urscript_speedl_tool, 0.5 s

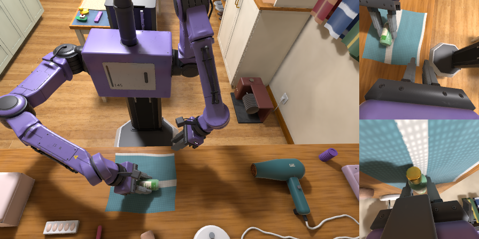R -73 718 208, 64 77 2, -3 0 100, 37. L 26 650 341, -58 82 -7, -2 7 100, 21. Base. Camera 740, 5 82 57, 100 -6 0

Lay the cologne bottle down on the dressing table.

speedl(in_tool([0.002, 0.000, 0.003, 0.00, -0.01, 0.00]), a=5) # right
rq_move(109) # right
speedl(in_tool([0.000, 0.000, 0.000, 0.00, 0.00, 0.00]), a=5) # left
rq_move(198) # left
set_base([0.000, 0.000, 0.000])
